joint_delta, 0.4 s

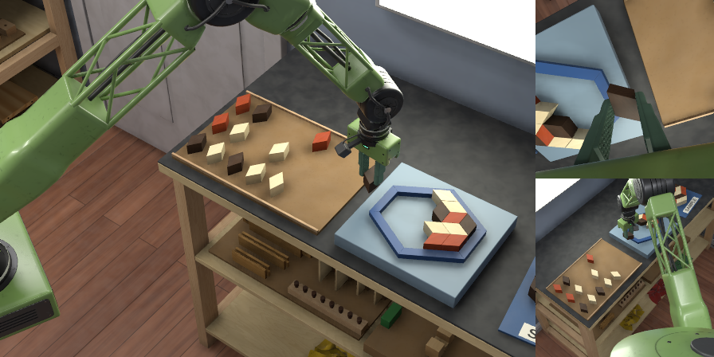R joints 8 49 95 0 36 -26, 909 -116 104, 0 0 -100, -31 95 0, 31. Torso joints 708. Base. Camera 121 -1264 1485, 30 64 -70, 89 -46 -4

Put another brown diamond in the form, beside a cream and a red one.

R559518450496533398490 B500500500
